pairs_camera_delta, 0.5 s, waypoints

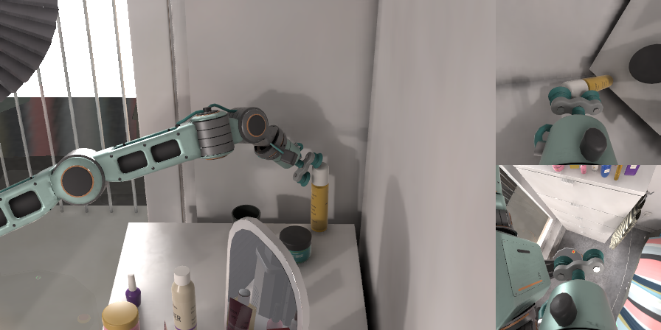R -661 294 1114, 48 50 72, 55 46 -69, 40. L 130 15 1685, 71 48 52, -67 70 27, 40. Camera 1091, -1 -83 -55

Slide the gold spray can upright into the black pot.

R: position x=+1 y=+0 z=+0 | L: position x=-15 y=+1 z=-3 rotation rx=-1.9 ry=-3.5 rz=+4.5
